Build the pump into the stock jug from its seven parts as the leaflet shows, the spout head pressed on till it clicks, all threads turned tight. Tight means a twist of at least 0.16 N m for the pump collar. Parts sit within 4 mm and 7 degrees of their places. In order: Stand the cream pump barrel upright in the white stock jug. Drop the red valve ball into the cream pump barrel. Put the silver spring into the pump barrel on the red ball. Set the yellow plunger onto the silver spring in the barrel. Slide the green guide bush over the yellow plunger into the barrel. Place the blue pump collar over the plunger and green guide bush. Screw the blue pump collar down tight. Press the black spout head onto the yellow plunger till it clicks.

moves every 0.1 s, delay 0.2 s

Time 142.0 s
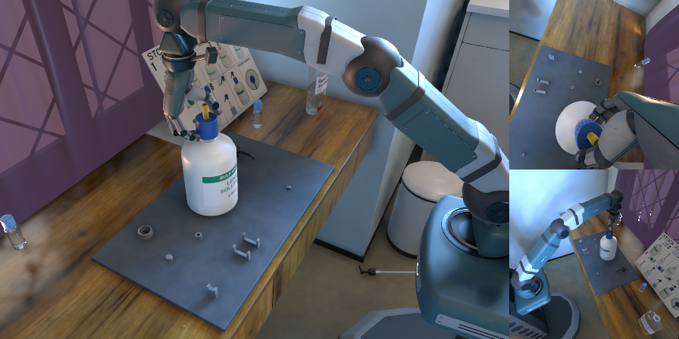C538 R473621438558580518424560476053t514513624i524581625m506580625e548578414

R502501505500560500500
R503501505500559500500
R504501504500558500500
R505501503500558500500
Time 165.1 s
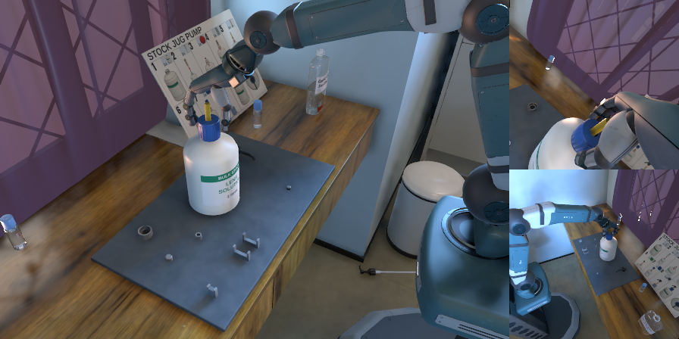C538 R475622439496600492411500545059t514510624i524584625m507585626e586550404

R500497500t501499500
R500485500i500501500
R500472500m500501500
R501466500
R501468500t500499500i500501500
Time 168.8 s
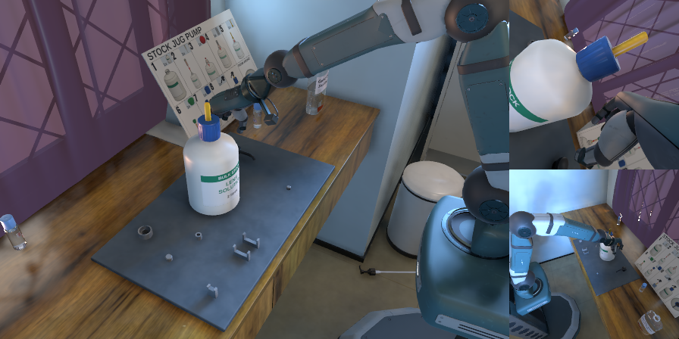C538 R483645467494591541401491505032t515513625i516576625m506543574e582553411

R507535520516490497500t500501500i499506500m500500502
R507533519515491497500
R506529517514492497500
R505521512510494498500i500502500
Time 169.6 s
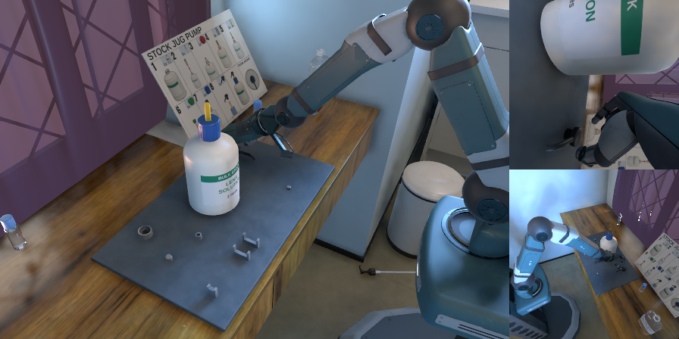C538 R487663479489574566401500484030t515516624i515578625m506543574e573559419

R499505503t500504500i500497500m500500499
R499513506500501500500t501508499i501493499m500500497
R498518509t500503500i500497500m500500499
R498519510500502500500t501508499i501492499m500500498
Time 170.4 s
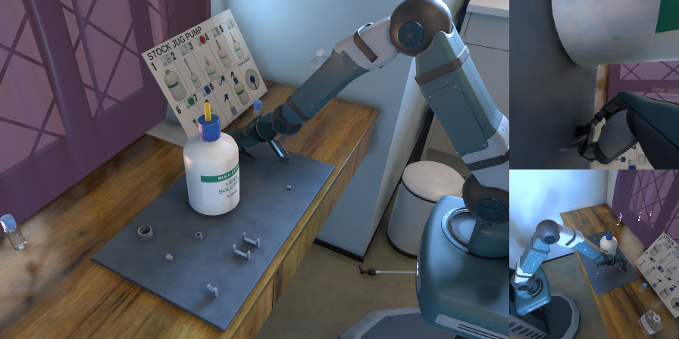C538 R486671483491575566401500486023t516520624i516574625m506543574e568564423

Rt500506500i500495500
hold
Rt500506500i500495500
Rt500505500i500494500
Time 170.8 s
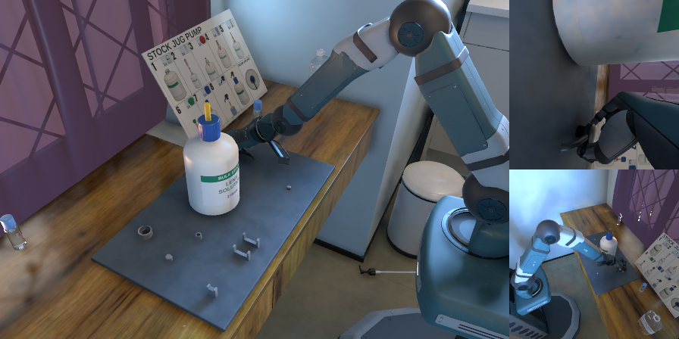C538 R486671483491574566401500486019t515523625i515571626m506543574e568564423

Rt500501499i500498499
Rt500510497i501490497m500500498
Rt501519494i502482494m500500497
Rt502524493i503477493
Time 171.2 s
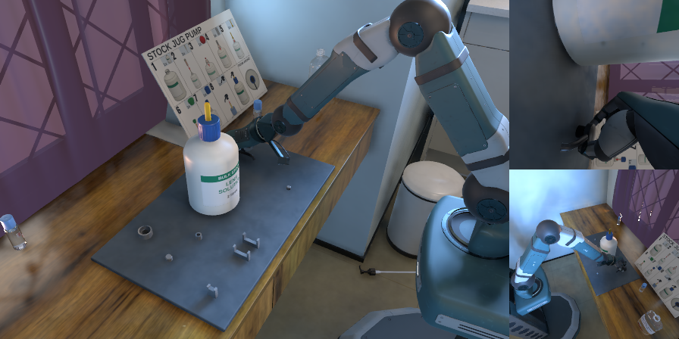C538 R486671483491574566401500486017t515524624i515569625m506543574e568564423

Rm500500497
Rm500500497
Rm500500497
Rm500500497
hold
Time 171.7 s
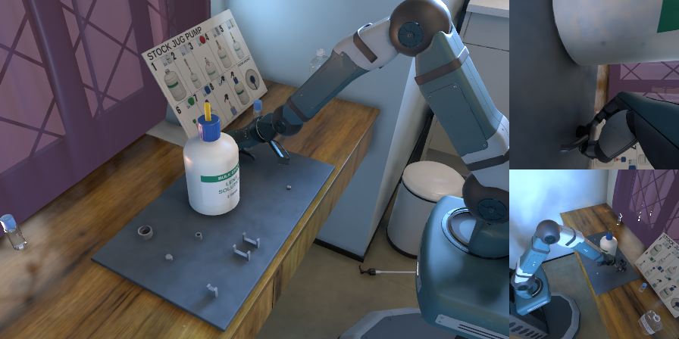C538 R486671483491574566401500486015t515526624i515568625m506544569e568564423

R500493500i503479493m500500497
R500481499
R499470495500499500500m500500497
R498462489500498500500
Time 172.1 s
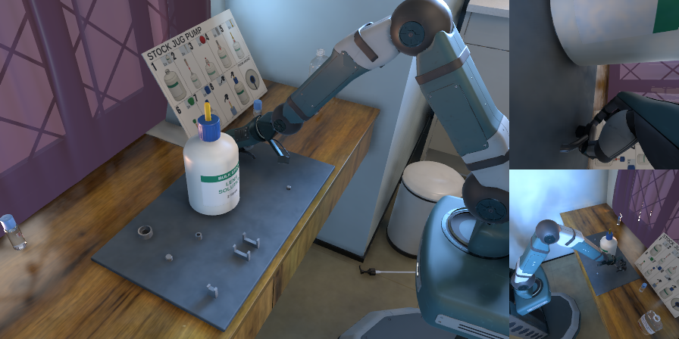C538 R486668483490574566401500486015t515526624i515568625m506544566e570562422

R497457484500497500500
R497453480500497500500m500501498
R496451478499496500500
R495451476500496500500
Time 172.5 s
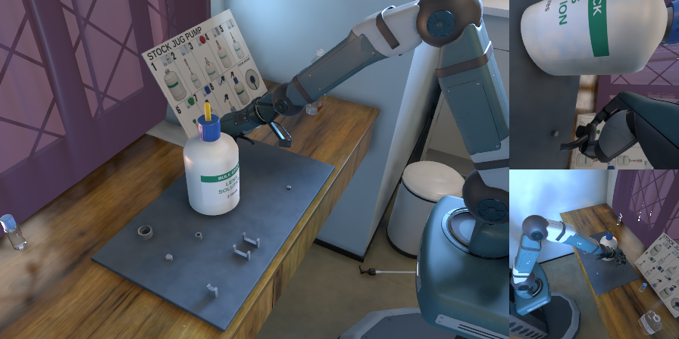C538 R485651477488574566402500482015t515526624i515568625m506544564e579555414

R495451476500496500500
R495451475500495500500
R495452474500495500500
R494453473500495500500
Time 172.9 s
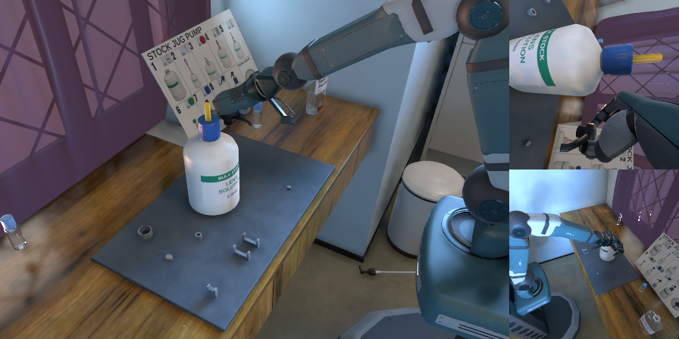C538 R483631467484574565403500476015t515526624i515568625m506545562e589550406

R493454471499495500500
R492455470499494500500
R492458467500493500500
R491462463500492500500
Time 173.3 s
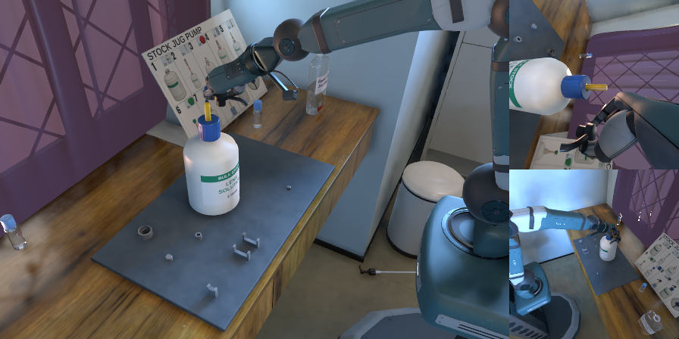C538 R480611455479575563405499469015t515526624i515568625m506545562e596547401

R491472463500493500500
R492484466500493500500
R494494476500495500500
hold
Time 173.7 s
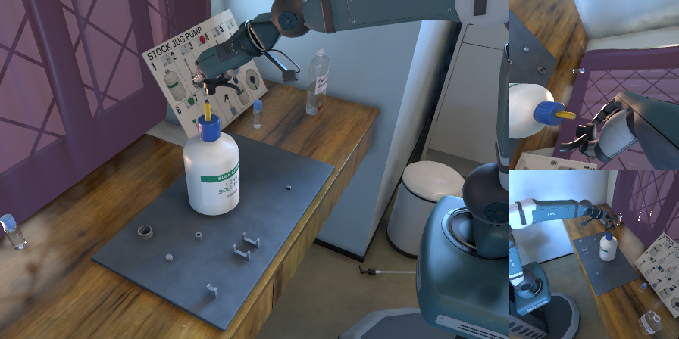C538 R476599441472574561409500459015t515526624i515568625m506545562e600546398

hold
hold
R500500499
hold
R500502500
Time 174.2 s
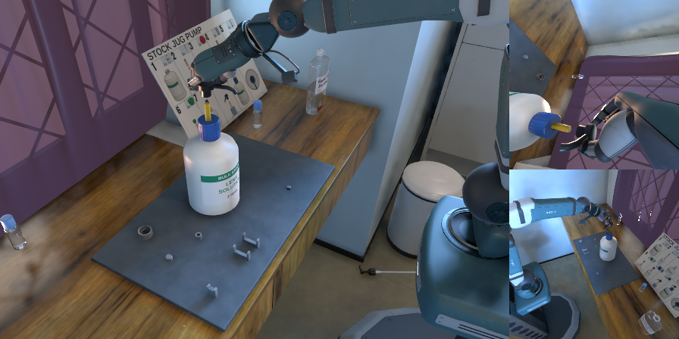C538 R476599438471574560410500457015t515526624i515568625m506545562e600546397

R500509500499500499500
R500515500499500498500
R499514500
R500511500
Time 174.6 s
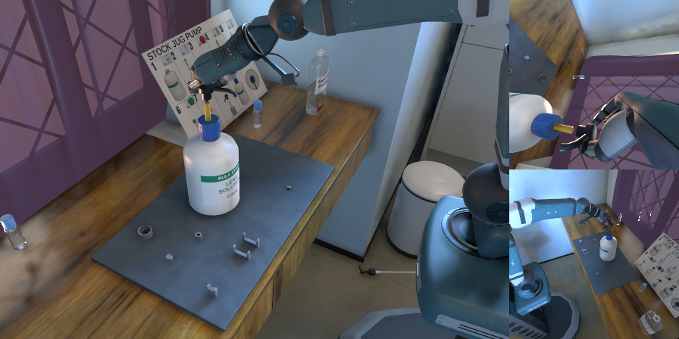C538 R476602438472575560410501457015t515526624i515568625m506545562e599546398

R501509500
R501509500
R500510501
R500511501
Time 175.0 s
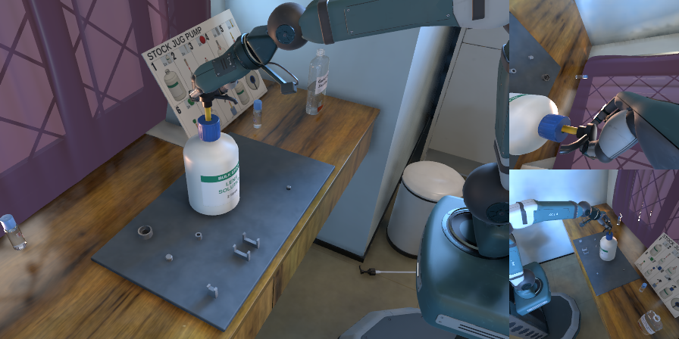C538 R476606438472575560410501457015t513526624i515568625m506545562e598547398

R500512501
R500514501
hold
hold
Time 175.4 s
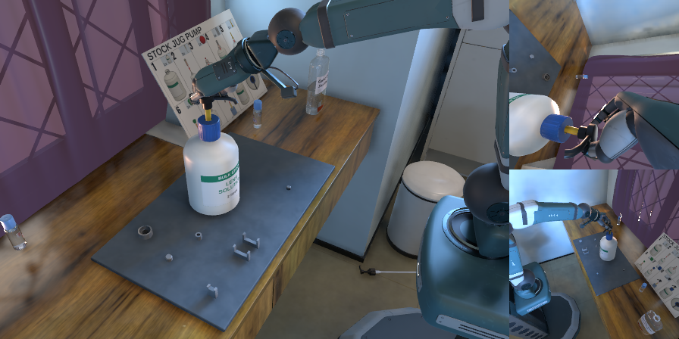C538 R476608438471575560410500457015t511526624i515568625m506545562e598547398

Rt508522493
hold
R500507501
R500503501
R500498501t509522494
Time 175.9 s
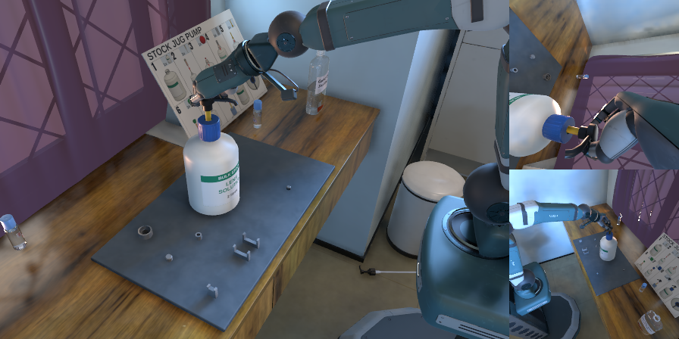C538 R476608438471575560410500457015t511527623i515569625m506545562e598547398

R500493501
R500490500
R500492500
R500496500500500500500
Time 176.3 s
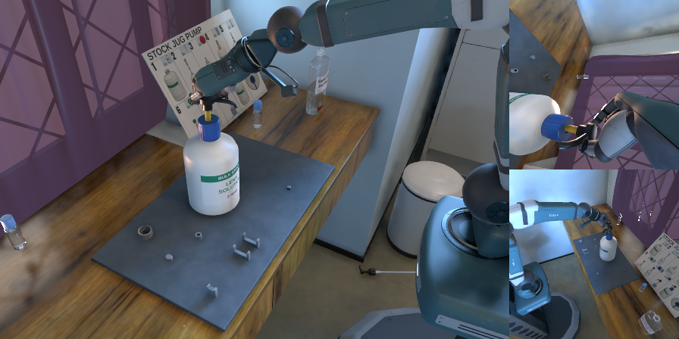C538 R476606438473575560410501457015t517526624i515568625m506545562e598547398

Rt501522493
R500500500
hold
hold
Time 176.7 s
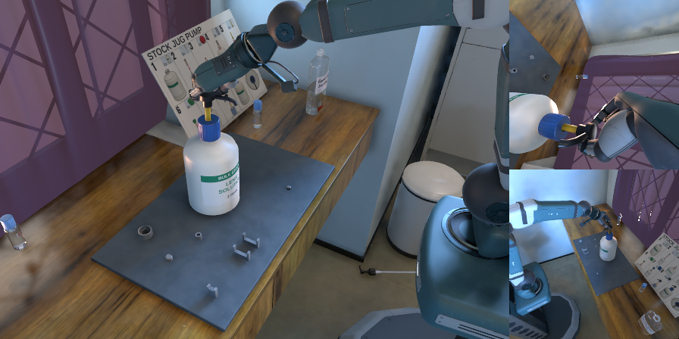C538 R476605438473575560410501457015t517526624i515568625m506545562e599547398

R500498500
R500496500
hold
hold
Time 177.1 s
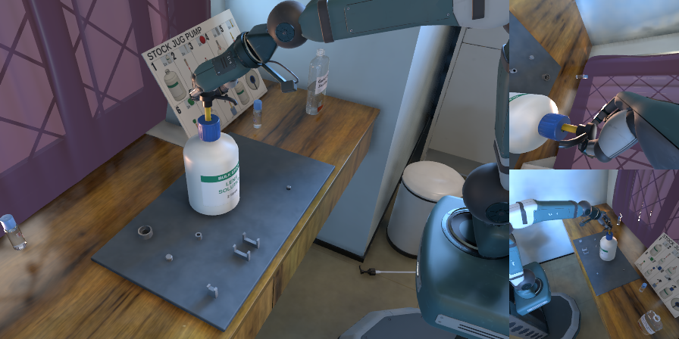C538 R476605438473575560410501457015t517526624i515568625m506545562e599547398

hold
R500503500t499517495i503483495m500501500
R500508500499501500500t498514497i502486497
R500508500494504498500t499511498i502489498
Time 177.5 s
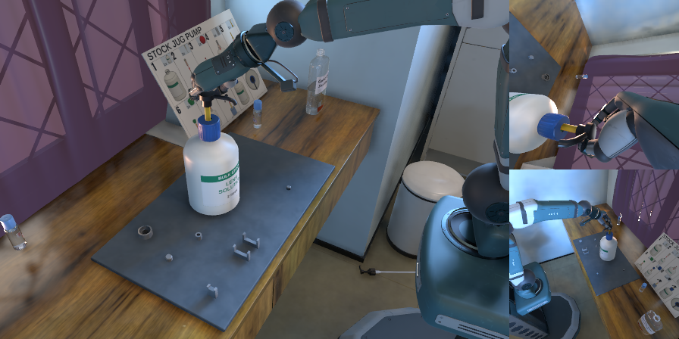C538 R475605439473575560410501457015t517526624i515568625m506545562e598547398

R499504501489508497500t500509498i502491498
R498500502484513495500t500508498i501492498
R498498502482516494500t500507498i501493498
R498498503482517495500i501494499
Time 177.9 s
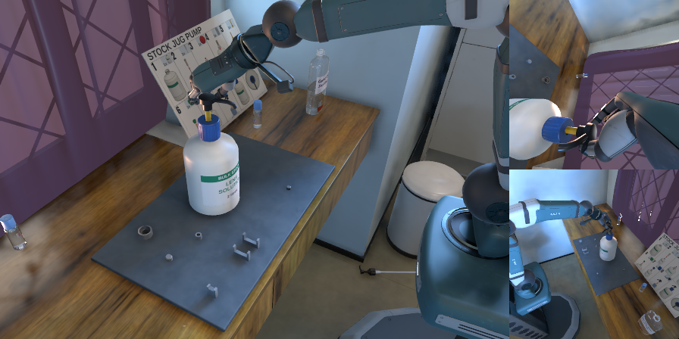C538 R476607438482584551405499467017t515525624i515569625m506545562e595547399

R498499502483517496500t501506499m500499501
R499499502486515498500i501495499
R499499502490511499500t501505499m500499502
R500500501495506499500
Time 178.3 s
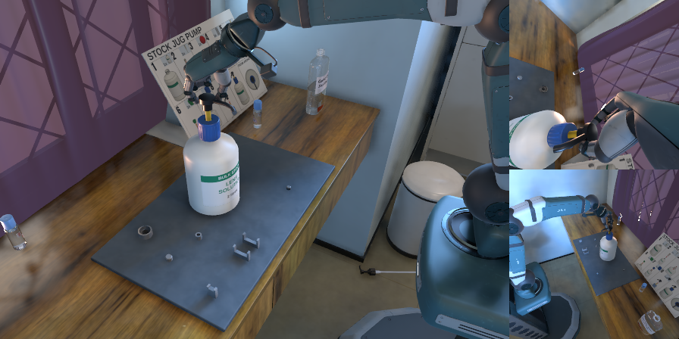C538 R475607439497595532400500490016t515525624i515569625m506545563e590549401

hold
Rm500500501
Rm500500501
hold
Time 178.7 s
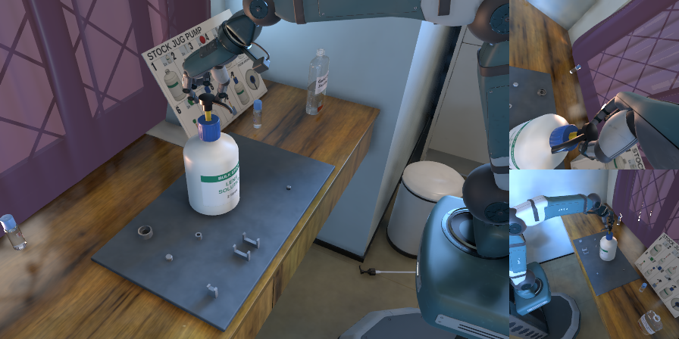C538 R475607439499596528400500496017t515525624i515569625m506544565e589549402

Rm500500501
R500500501498502500500
R500500501496505500500
R499500501495506500500
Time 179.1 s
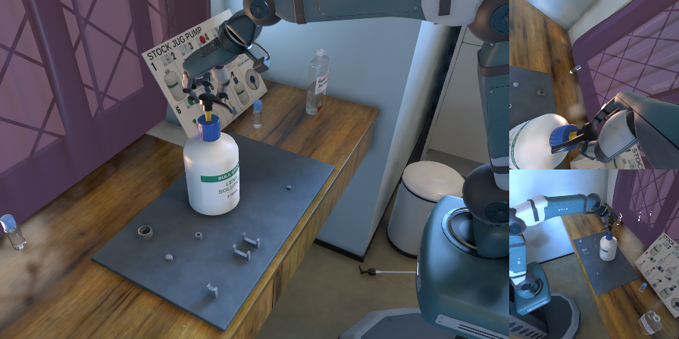C538 R475607439499596527400500497017t515525624i515569625m506544566e589549402

R499499501495506500500
R500500501497504500500
hold
hold
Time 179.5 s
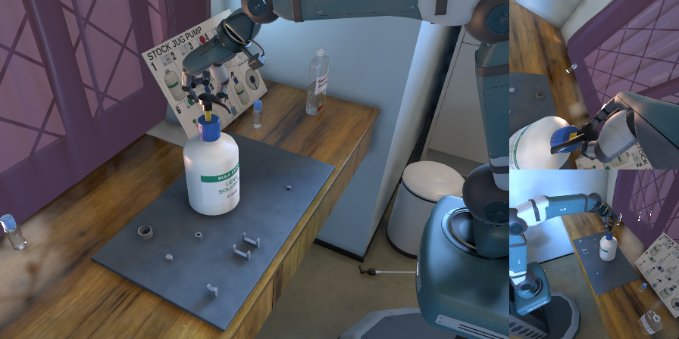C538 R475607439501598521400500505017t515525624i515569625m506544566e588549402

hold
Rt500503500i500497500
Rt500501500i500499500
Rt500498500i500502500
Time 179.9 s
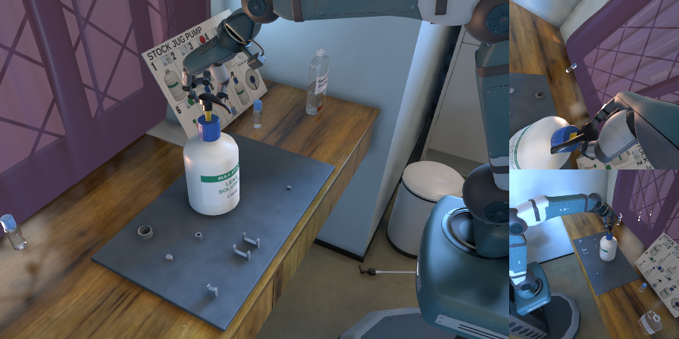C538 R475607439501598521400500505017t515525624i515569625m506544566e588549402

Rt500496500i500504500
Rt500492500i500507500m500500501
Ri500507500m500499505
Ri500504500m500500506
Rm500500506
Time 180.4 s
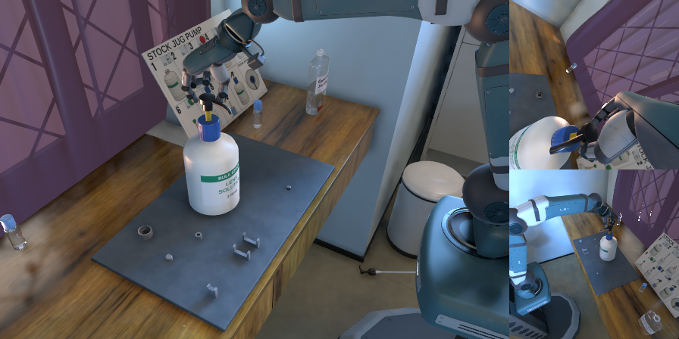C538 R475607439501598521400500505025t515519625i515575625m506544566e588549402

Rm500500504
hold
R500495500
R501483499
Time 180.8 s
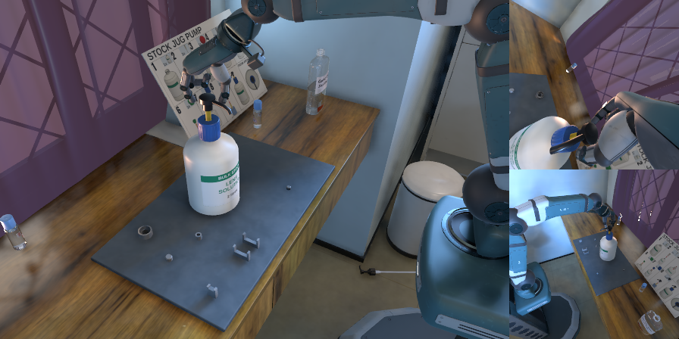C538 R475607439501598521400500505029t515516625i515577625m506544573e588549402

R505472498
R515465495
R523466493
R526470492
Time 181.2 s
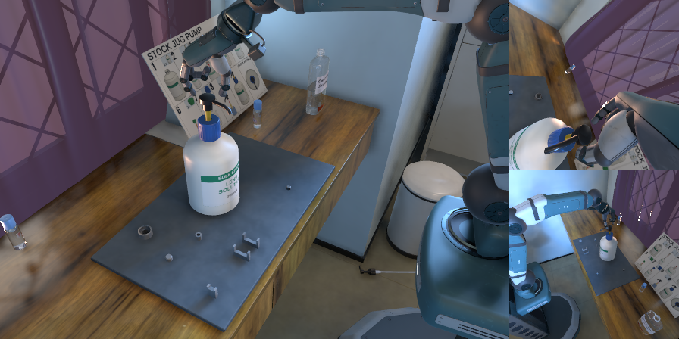C538 R477599438501598521400500505029t515516625i515577625m506543574e591548401

R521479494
R511489497
hold
hold
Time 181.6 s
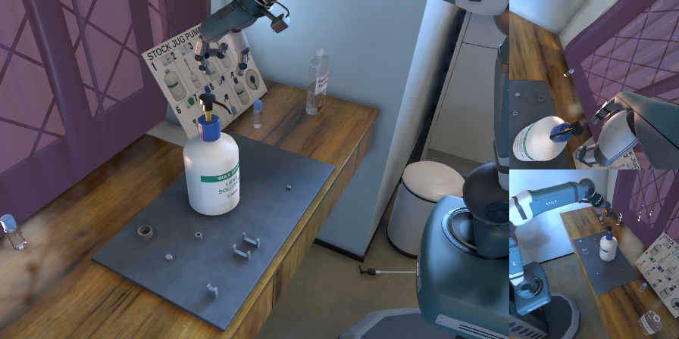C538 R486588435501598522400500505029t515516625i515577625m506543574e598547399

hold
hold
hold
hold
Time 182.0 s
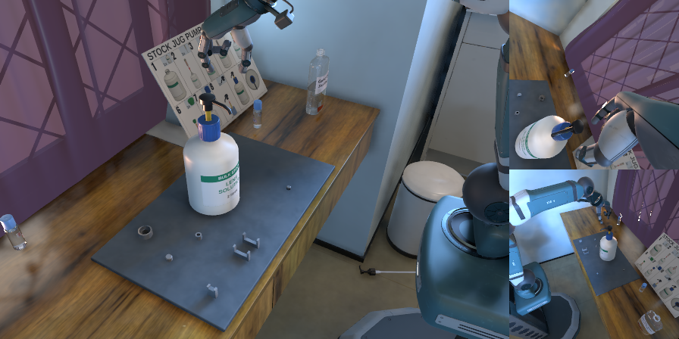C538 R486588435501598521400500505029t515516625i515577625m506543574e598547399

hold
hold
hold
hold
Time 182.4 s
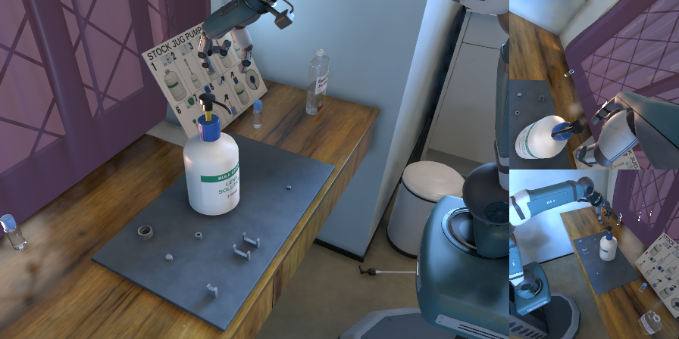C538 R486588435501598521400500505029t515516625i515577625m506543574e598547399

hold
hold
hold
hold
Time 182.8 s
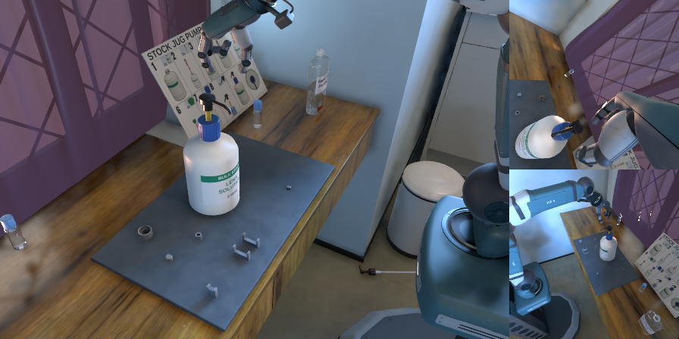C538 R486588435501598521400500505029t515516625i515577625m506543574e598547399

done
